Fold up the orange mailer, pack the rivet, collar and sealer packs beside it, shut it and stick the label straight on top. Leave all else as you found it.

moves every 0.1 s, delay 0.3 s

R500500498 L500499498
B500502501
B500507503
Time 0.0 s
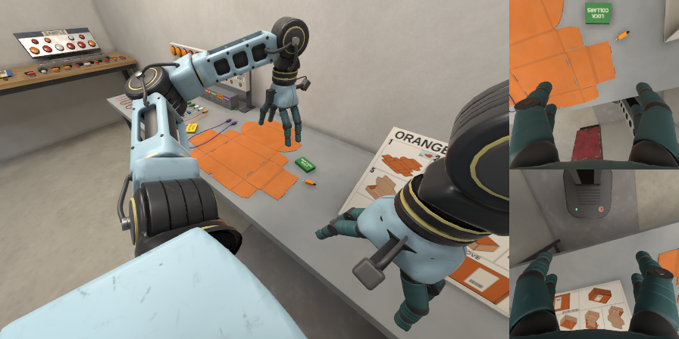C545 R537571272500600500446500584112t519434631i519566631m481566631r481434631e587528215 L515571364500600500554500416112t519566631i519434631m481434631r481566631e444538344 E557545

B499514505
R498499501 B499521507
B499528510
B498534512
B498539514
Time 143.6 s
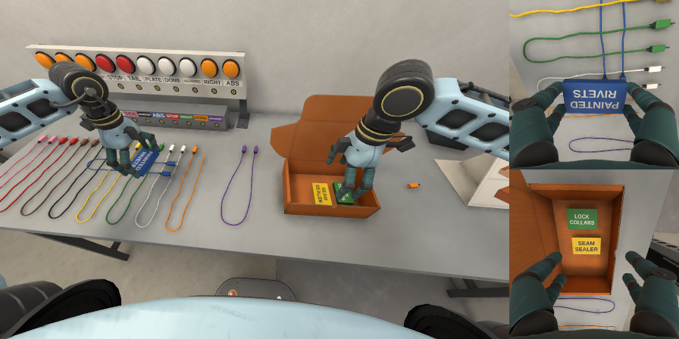C553 R551589312500600500496500400087t519448631i519551631m481552631r481449631e614545269 L420596333499600500518500598084t519551631i519451631m481450632r481551631e376545270 E504553

L559494502499493499500
L545495501500495499500e524490526
L528497499
hold
L505499499500499499500
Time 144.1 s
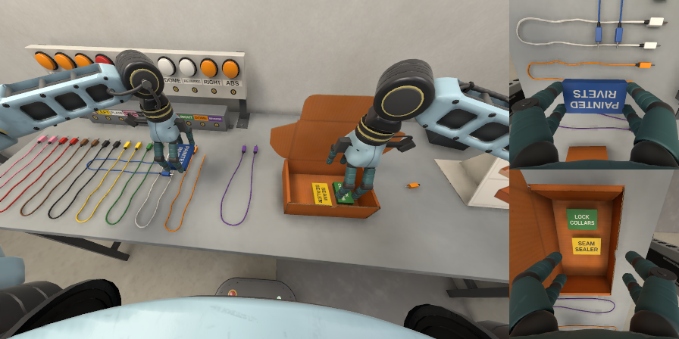C553 R551589312500600500496500400087t519448631i519551631m481552631r481449631e613545269 L446593334499600500507500600084t519551631i519451631m481450632r481551631e388540285 E504553

L501499499
hold
hold
hold
hold
L499500499
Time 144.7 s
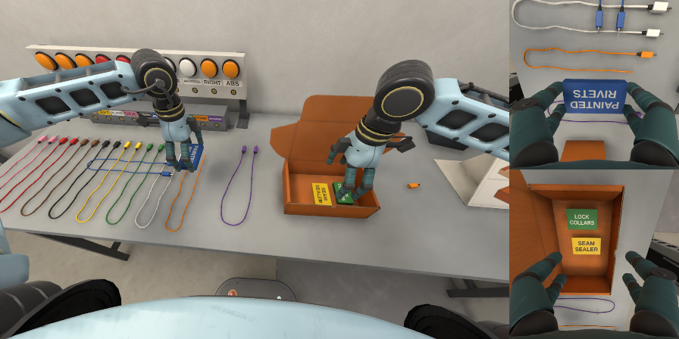C553 R551589312500600500496500400087t519448631i519551631m481552631r481449631e614546269 L450593334500600500506500600084t519551631i519451631m481450632r481551631e389539287 E504553

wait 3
B500499500
B498493500
B494481500
B489468501
B486457501
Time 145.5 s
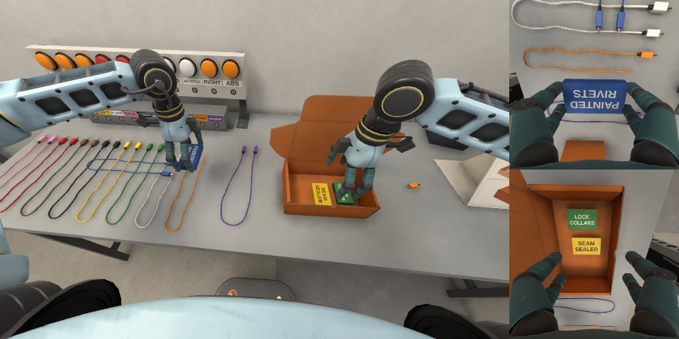C553 R551589312501600500496500400087t519448631i519551631m481552631r481449631e614545269 L450594334500600500506500600084t519551631i519451631m481450632r481551631e390539287 E504553

B484449500
B482444500
B482443501
B483446501
B484452500
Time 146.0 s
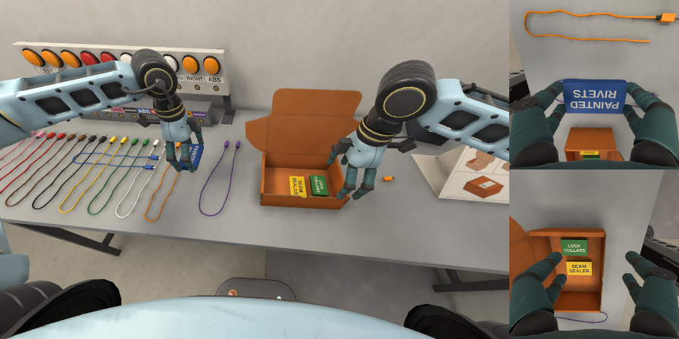C553 R551589312500600500496500400087t519448631i519551631m481552631r481449631e614546269 L450593334500600500506500600084t519551631i519451631m481450632r481551631e389539287 E504553

B487461500
B491472500
B495485500
hold
hold
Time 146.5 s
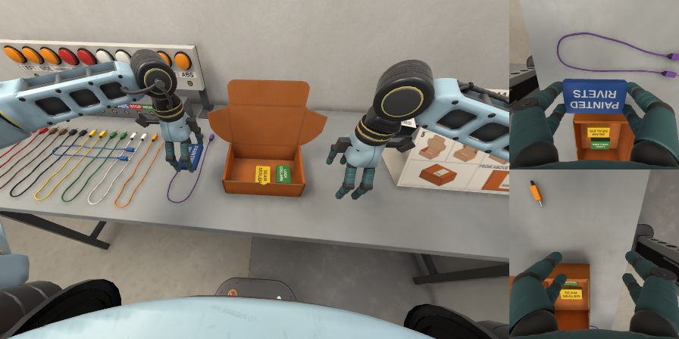C553 R550590313500600500496500400087t519448631i519551631m481552631r481449631e611546271 L449593335499600500506500600084t519551631i519451631m481450632r481551631e387540288 E504553

hold
hold
hold
hold
hold
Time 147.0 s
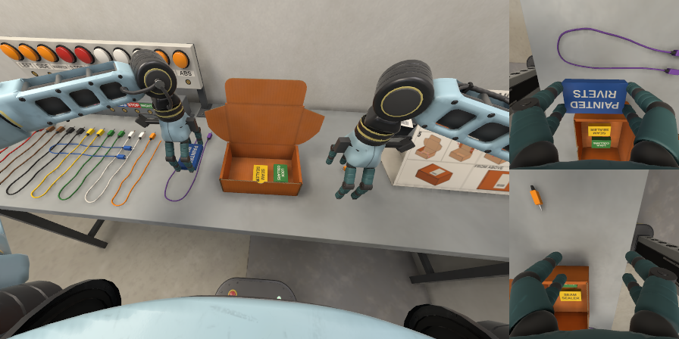C553 R551589312500600500496500400087t519448631i519551631m481552631r481449631e614545269 L450594334500600500506500600084t519551631i519451631m481450632r481551631e390539287 E504553

hold
L512500501
L526501503
L545503506
L558504509
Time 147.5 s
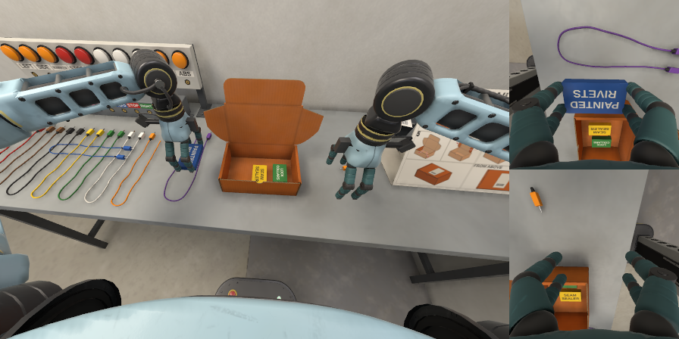C553 R551589312500600500496500400087t519448631i519551631m481552631r481449631e614546269 L452594335500600500506500600084t519551631i519451631m481450632r481551631e390539288 E504553

L568505511
L570508511
L560520508
L544533505
L525544502e523515511
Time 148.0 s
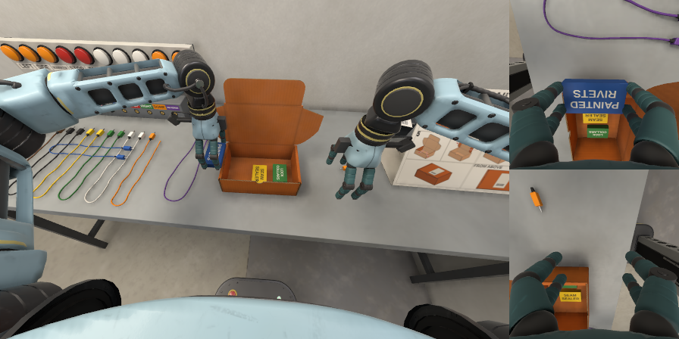C553 R551590312500600500496500400087t519448631i519551631m481552631r481449631e613545269 L473596339499600500506501600084t519551631i519451631m481450632r481551631e407539300 E504553

L511549501
L502546500
L499541499
L499531499
L499522498
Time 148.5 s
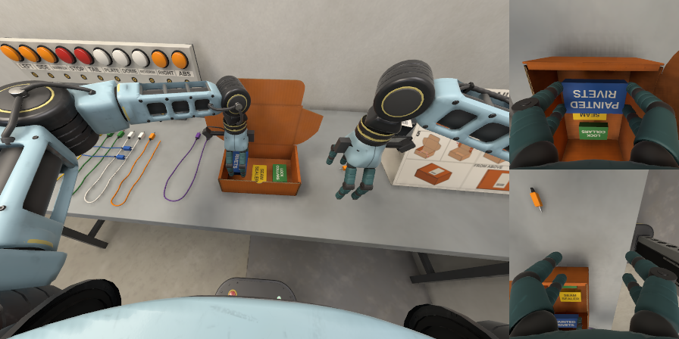C553 R551589312500600500496500400087t519448631i519551631m481552631r481449631e613545269 L484612340499600500506500600084t519551631i519451631m481450632r481551631e417544305 E504553

L499513499
L499506499
L499503499
hold
hold
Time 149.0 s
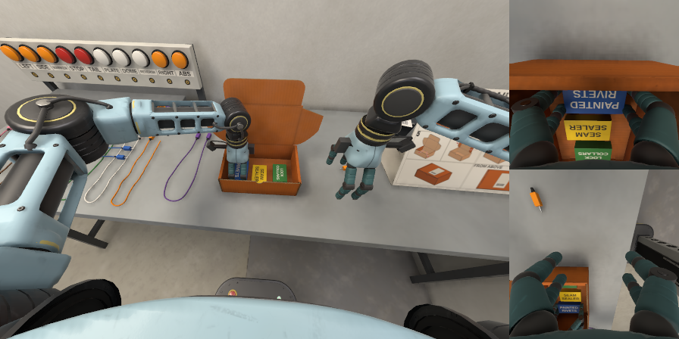C553 R551589312500600500496500400087t519448631i519551631m481552631r481449631e613546269 L484621341500600500506500600084t519551631i519451631m481450632r481551631e418548306 E504553

L499500500
hold
hold
hold
L499499499
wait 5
Lt500489501i500517500r500481501
hold
Lt500491501i500513501m500513501r500485501
Lt500497500i500505500m500505500r500494500
Lt500501500i500499500m500499500r500501500
Lt500503500i500497500m500497500r500503500
Lt500505500i500496500m500496500r500505500
Lt500508500i500492500m500493500r500508500
Lt500505500i500494500r500506500
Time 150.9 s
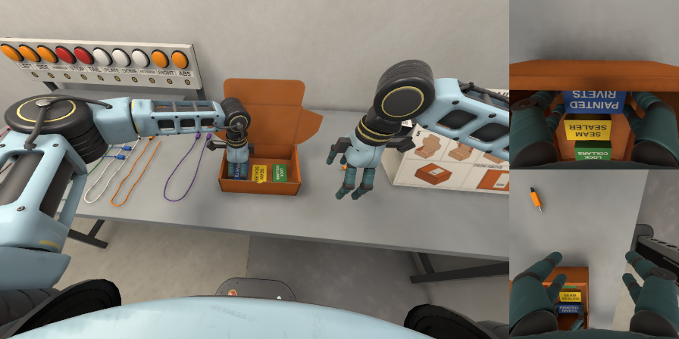C553 R551589312500600500496500400087t519448631i519551631m481552631r481449631e613545269 L484620340500600500506500600088t519552631i519448631m481448631r481552631e418548306 E504553

hold
hold
L500494499
L500489499
L499484499
L499483498
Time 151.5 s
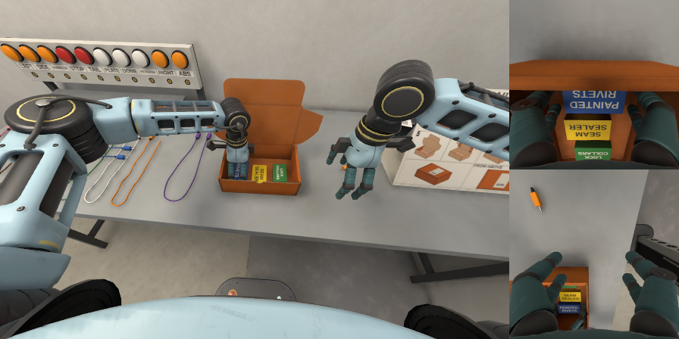C553 R551589312500600500496500400087t519448631i519551631m481552631r481449631e613545269 L484620340500600500506500600102t519559631i519441631m481441631r481560631e418548306 E504553

L499487498
hold
hold
hold
hold
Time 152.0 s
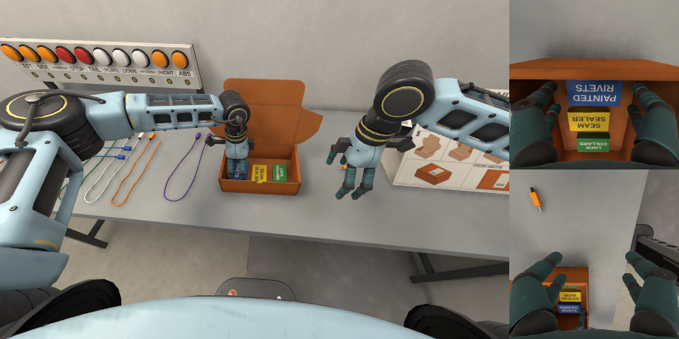C553 R551589312500600500496500400087t519448631i519551631m481552631r481449631e613545269 L484615340500600500506500600102t519559631i519441631m481441631r481560631e417546305 E504553

R499498499 L500498499
R499494499e500495501 L500494499e501495500
R500487499e500488501 L499487499e501488500
R500479499e500480501 L499479499e501480500
R500472498e499474501 L499472499e500474500
R499466498e499470501 L499466499e500470500
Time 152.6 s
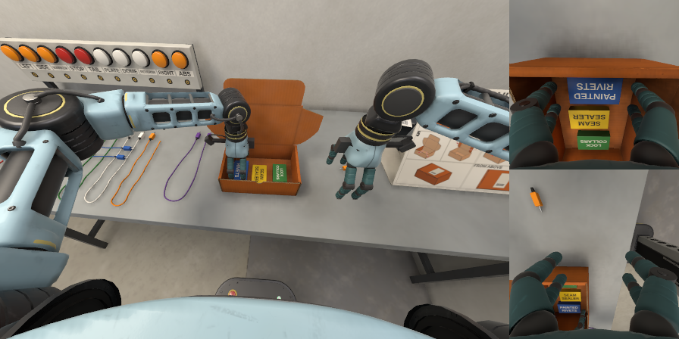C553 R551589312500600500496500400087t519448631i519551631m481552631r481449631e613545269 L484614340500600500506500600102t519559631i519441631m481441631r481560631e417545305 E504553

R499465499e499469501 L499465499e500469500
R499468499e499470501 L500468499e501471500
R499472499e499473501 L500472499e501474500
R499476499e499477501 L500476499e501478501
R499476499e499477501 L499476499e500477501
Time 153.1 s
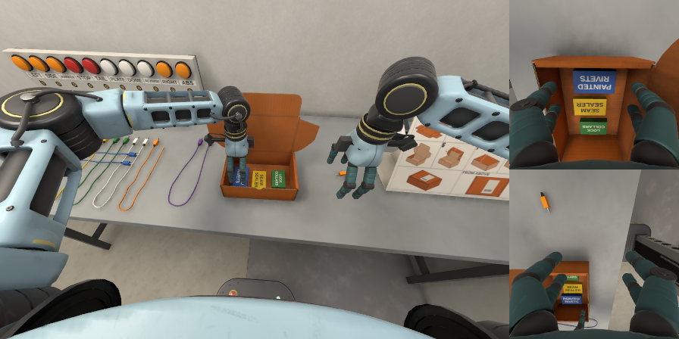C553 R551588312500600500496500400087t519448631i519551631m481552631r481449631e613544269 L484613340500600500506500600102t519559631i519441631m481441631r481560631e417544305 E504553

R499473499e499474501 L499473499e501474501
R499472499e499473501 L499472499e501473500
R500475499e500476501 L499476499e501476500
R500475499e500475501 L499475499e501476500
R500474499e500474501 L500474499e501475500
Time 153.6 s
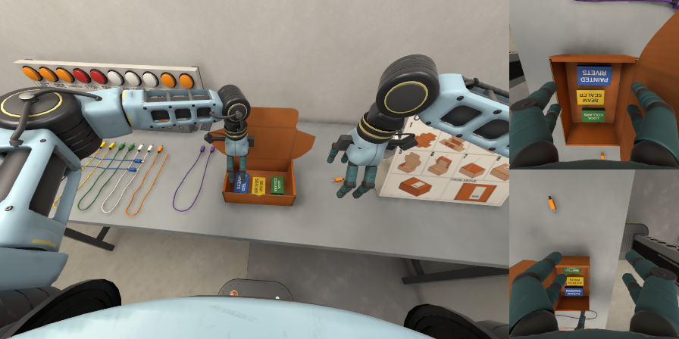C553 R551588312500600500496500400087t519448631i519551631m481552631r481449631e613544269 L484613340500600500506500600102t519559631i519441631m481441631r481560631e417544305 E504553

R499472499e499473501 L500472499e501474501
R499474498e500473501 L500475499e501474501
R499480498e500476501 L499480499e501477500
R499488499 L499488499e502486501
Le500494500
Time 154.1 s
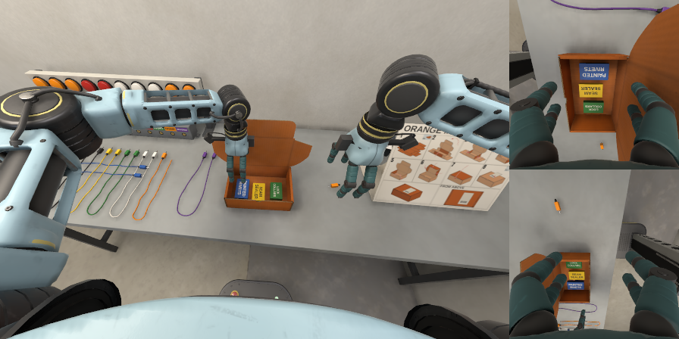C553 R551588312500600500496500400087t519448631i519551631m481552631r481449631e613544269 L484613340500600500506500600102t519559631i519441631m481441631r481560631e417544305 E504553

hold
hold
hold
hold
R501506510500500499500t500510501i500492500m500492500r500509500 L487501497t500491500i500509500m500509500r500490500
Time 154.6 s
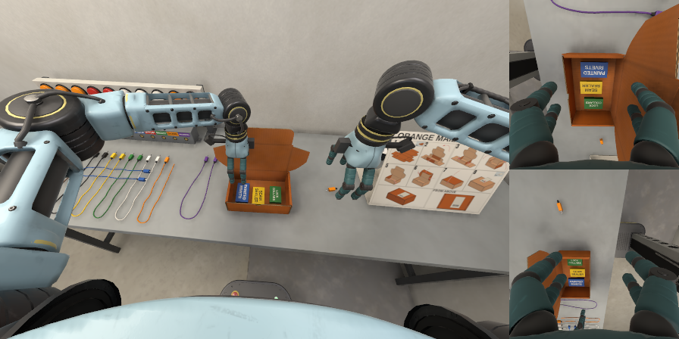C553 R551590312500600500496500400087t519448631i519551631m481552631r481449631e613546269 L484615340500600500506500600102t519559631i519441631m481441631r481560631e417546305 E504553

R504514524500500498500t500513501i500489500m500489500r500511500 L473504496500500502500t500489500i500512500m500511500r500488500
R506524541500501497500t500512500i500489500m500489500r500511500 L455508496500500503500t500489500i500512500m500511500r500488500
R507532554500501496500t500510500i500489500m500489500r500511500 L442511495500500504500t500489500i500511500m500511500r500489500
R509537563501501495500t500511500i500489500m500489500r500511500 L432513495500500505500t500489500i500512500m500511500r500488500
R510540567501501495500t500512500i500489500m500489500r500512500e470510533 L428512498500500506500t500489500i500512500m500511500r500488500e459500476
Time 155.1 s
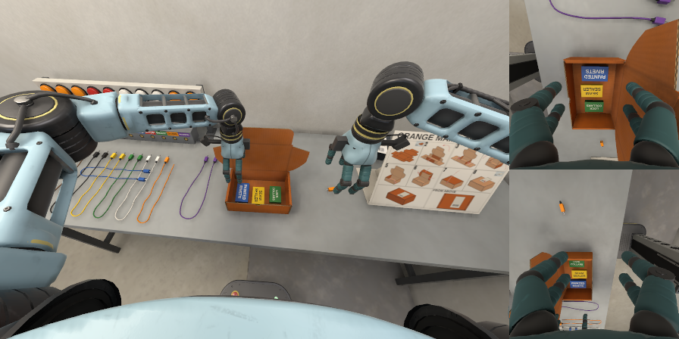C553 R553595321502600499496499400064t519461632i519541632m481542631r481460631e611547272 L475616340498600500506500600079t519547631i519452631m481451631r481548631e412546303 E504553

R511539566502501495500t500506499i500489499m500489499r500506499 L434507514500500506500t500489500i500512500m500511500r500488500e473499483
R511537561502501495500t500504499i500495499m500495499r500506499 L445500531500500505500t500488500i500512500m500511500r500488500e490497493
R510531550502501496500r500501500 L464492546t500495500i500510500m500512500r500489500e507500505
R508524538502501497500t500505499i500495499m500495499r500507499 L481487553t500494500i500505500m500505500r500495500e521501514
R505514523t500501500i500498500m500497500r500502500 L493486548i500504500m500505500r500496500e527500517
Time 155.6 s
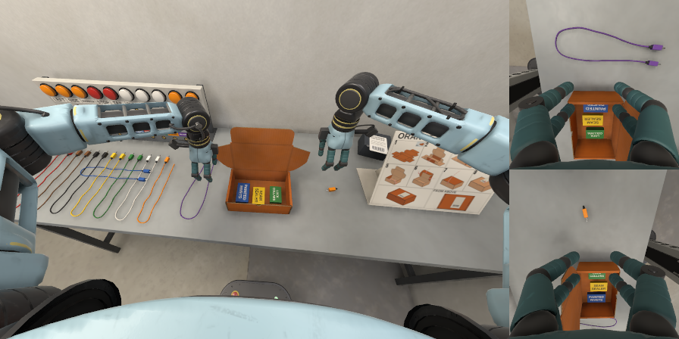C553 R557609345508600498495499400039t519473631i519528631m481528631r481471631e600551285 L451620343492600501506500600047t519531632i519468631m481466632r481533631e398547295 E504553

Rt500504500i500493499m500493499r500507499 L498489537t500494499i500506499m500506499r500494499
R501501502501500499500t500499501i500500501m500500501r500500501 L500491522t500499500i500502500m500503500r500498500
hold
R500499499 Lt500501500
Rt500499500m500501500r500499500 Li500499500r500501500
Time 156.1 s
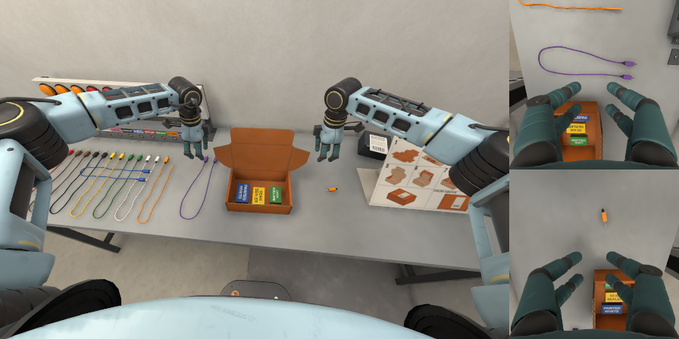C553 R558615355510599499494500400032t519476631i519524631m481524631r481476631e593553289 L445615361490600500506501600033t519525631i519476631m481475631r481524631e405546300 E504553

hold
hold
R488499499 L513500498
R475499499501500500500 L525499497
R463499499 L537499496501501500500
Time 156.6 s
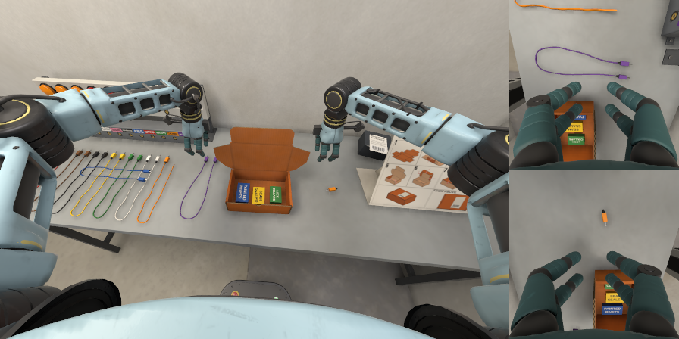C553 R558615355511599499494500400035t519475631i519525631m481525631r481475631e593553290 L446615362490600501506500600034t519525631i519475631m481474632r481525631e406546300 E504553

R458500500501500500500 L542499495
R460500500501500500500 L540500495
R466499499 L534499495501500500500
R477499499 L522499496
L512499497
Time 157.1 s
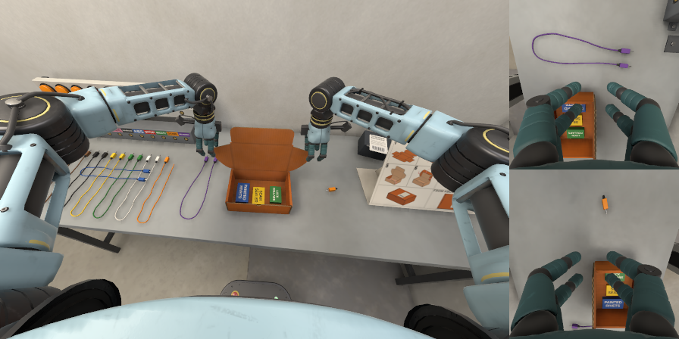C553 R545615355511599500494501400035t519475631i519525631m481525631r481475631e586554294 L459615361490599501507499600034t519525631i519474631m481474632r481525631e414546303 E504553

hold
hold
hold
hold
Rt500505500i500494500m500495500r500505500 Lt500495500i500505500m500506500r500495500
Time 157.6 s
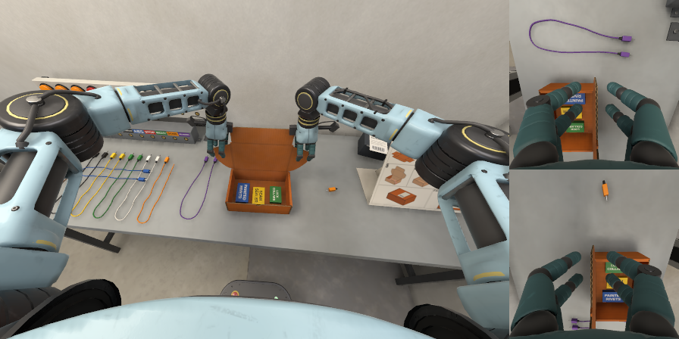C553 R540615355511599501494501400035t519475631i519525631m481525631r481475631e582555295 L465615360490599502506499600034t519525631i519474631m481474632r481525631e417547305 E504553

hold
Rt500505500i500494500m500495500r500505500 Lt500495500i500505500m500506500r500495500
Rt500505500i500494500m500495500r500505500 Lt500495500i500505500m500506500r500495500
Rt500505500i500494500m500495500r500505500 Lt500495500i500505500m500506500r500495500
Rt500505500i500494500m500495500r500505500 Lt500495500i500505500m500506500r500495500
Rt500505500i500494500m500495500r500505500 Lt500495500i500505500m500506500r500495500
Rt500505500i500494500m500495500r500505500 Lt500495500i500505500m500506500r500495500
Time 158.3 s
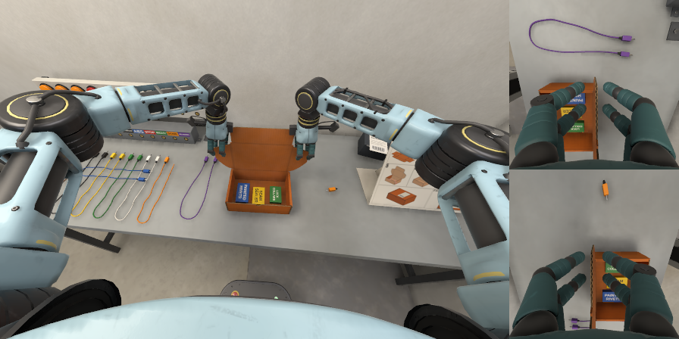C553 R540615355511599501494501400018t519483631i519517631m481518631r481482631e582555295 L464615360490599502506499600019t519517631i519482631m481483632r481518631e417547305 E504553

Rt500505500i500494500m500495500r500505500 Lt500495500i500505500m500506500r500495500
Rt500505500i500494500m500495500r500505500 Lt500495500i500505500m500506500r500495500
Rt500505500i500494500m500495500r500505500 Lt500495500i500505500m500506500r500495500
Rt500506500m500495500r500505500 Lt500494500i500505500r500495500
R500499498501502500500t500500499i500499499m500495500r500503500 L500499498500499500500t500500499i500505500m500501499r500495500
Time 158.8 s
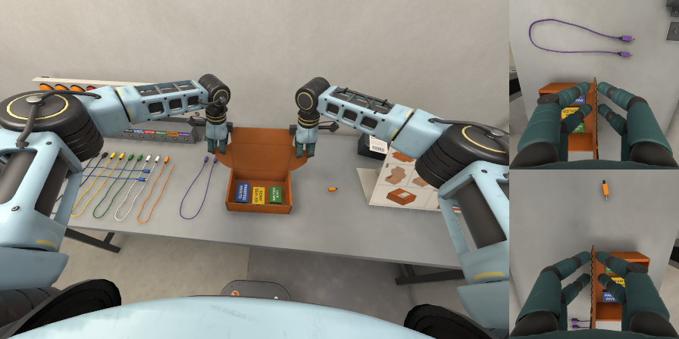C553 R540615355511599501494501400004t519489631i519509632m481512631r481488631e582555295 L464615360490599502506499600006t519511631i519488631m481491632r481512631e417547305 E504553

R500500497501504500500t500503499i500495498m500499500r500503499 L500500498500496500500t500495498i500507497m500510496r500493497
R500500496500508500500t500510495i500483492m500488494r500514493 L500500496500491500500t500488493i500518490m500521488r500482490
R500500494500513500500t500518491i500473485m500478487r500524486 L500500494500487500500t500480489i500527482m500531480r500473482
R499499493500517501500t500522487i500468478m500471480r500530480 L500499493500483500500t500479488i500528481m500532478r500471481
R498499491500521501500m500472481e499498501 L500499492500479500500r500472481
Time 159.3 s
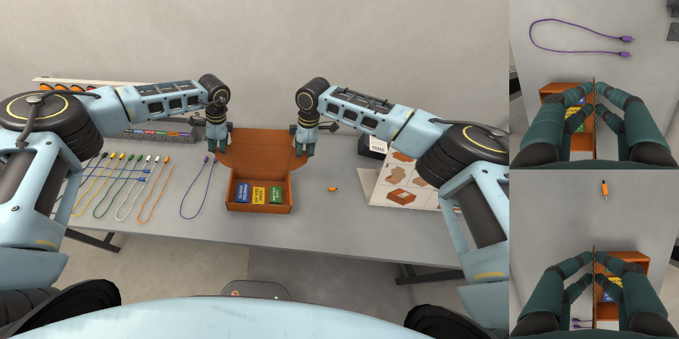C553 R540615355511599501491502400000t519491632i519507632m481508631r481492632e582555295 L464615360490599502504499600000t519508631i519493631m481493632r481508632e417547305 E504553

R498499491500523501500 L501499491500477500500i500527482
R497499491500524500500t500521488i500469479r500528481 L502499491500476500500
R496499491500524500500 L502499491500476499500r500473482
R496499491500525501500 L503499491500475499500
R495499491500525501500 L503499491500475499500
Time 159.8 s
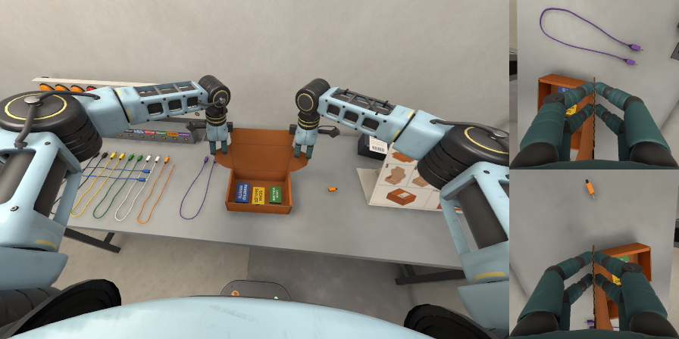C553 R539616353510599498466502406000t519493631i519505631m481506630r481494631e583555295 L465616357490599499478499598000t519507631i519494630m481494632r481506631e416547304 E504553

R495499492500525501500 L504499491500475500500
R495499492500525501500 L505499492500475500500
R494500493500525501500 L505499492500475500500
R494500493500525500500 L505499492500475500500
R493499494500525500500 L505499493500475500500
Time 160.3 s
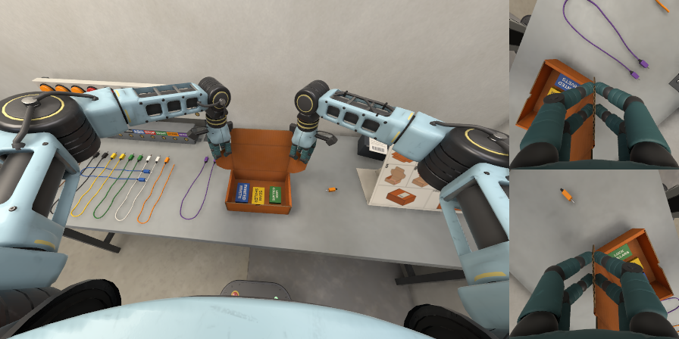C553 R537616350508600495436501423000t519493631i519505631m481506630r481494631e583556295 L466616354492600496446499584000t519507631i519494630m481494631r481507631e416547304 E504553

R493499494501524500500e498499501 L506499493500475499500
R493499494501524501500 L506499494500475499500
R493499495501525501500 L507499494500475499500e505498502
R492499495500525501500 L507499495500475500500
R492499496500524501500 L507499495500476500500
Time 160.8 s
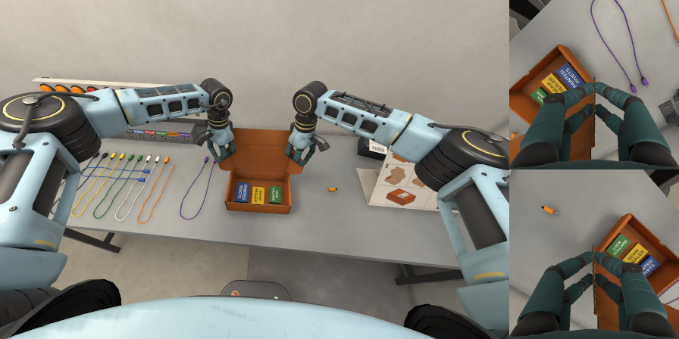C553 R535616347506600492413501450000t519493631i519505631m481507630r481494631e583556295 L468616352494600493421499561000t519507631i519494630m481494631r481507631e416547304 E504553

R493499497500523501500 L507499496500477500500
R493500495503522501500 L506500494502478499500
R493502491506521501500 L506501490506479499500
R494504487511519501500 L504503486510481498500
R494506483515516500500 L503505482514484497500
